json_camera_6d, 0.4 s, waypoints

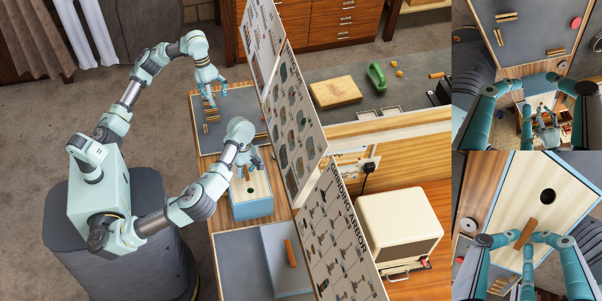R 69 72 1657, 8 58 81, -98 20 -4, 20, tips 0 -21 146, 13 11 144, -12 11 143. L -46 -204 1784, 26 80 55, 85 -46 26, 57, tips 0 45 146, 15 -9 146, -40 -23 147. Base. Camera 1527, -7 -60 -80
{"right": {"position": [0.069, 0.072, 1.657], "rotation": [0.182, 0.789, -0.586, -0.980, 0.197, -0.039], "gripper": 0.020, "thumb": [0.000, -0.021, 0.146], "index": [0.013, 0.011, 0.144], "middle": [-0.012, 0.011, 0.143]}, "left": {"position": [-0.046, -0.204, 1.784], "rotation": [-0.459, -0.396, 0.795, 0.850, -0.457, 0.263], "gripper": 0.057, "thumb": [0.000, 0.045, 0.146], "index": [0.015, -0.009, 0.146], "middle": [-0.040, -0.023, 0.147]}, "base": [0.000, 0.000, 0.000]}

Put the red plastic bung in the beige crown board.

{"right": {"position": [0.061, 0.135, 1.547], "rotation": [0.063, 0.869, -0.491, -0.994, 0.098, 0.045], "gripper": 0.030, "thumb": [0.000, -0.022, 0.146], "index": [0.020, 0.012, 0.146], "middle": [-0.020, 0.012, 0.146]}, "left": {"position": [0.085, -0.198, 1.885], "rotation": [-0.316, -0.552, 0.772, 0.798, -0.594, -0.098], "gripper": 0.057, "thumb": [0.000, 0.045, 0.146], "index": [0.016, -0.009, 0.146], "middle": [-0.041, -0.023, 0.147]}, "base": [0.000, 0.000, 0.000]}
